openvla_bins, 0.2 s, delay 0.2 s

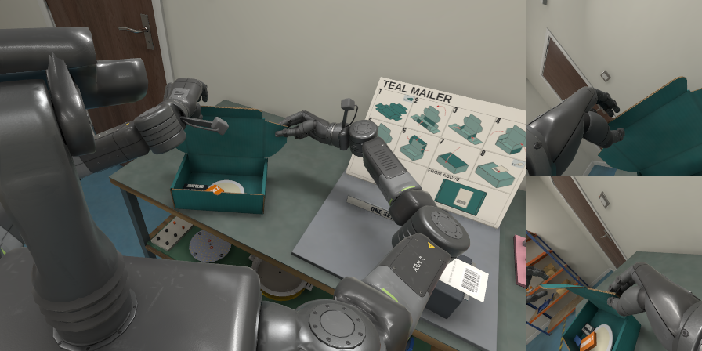R 43 -122 856, -96 27 10, -13 -71 70, 0, tips 13 39 124, 23 50 125, 3 52 125, -10 43 56, -22 42 51. L -154 -166 764, 3 10 99, -7 99 -10, 31, tips 15 -24 124, 24 -70 125, 6 -69 125, -10 -41 66, -21 -39 60. Base. Camera 1441, 3 -76 -65

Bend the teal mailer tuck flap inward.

128 128 128 128 128 128 0 128 128 128 128 128 128 128 128 128 128 128 128 128 128 128 127 128 130 128 127 128 55 128 127 128 128 129 128 128 130 128 128 128 128 128 128 128 128 128 128
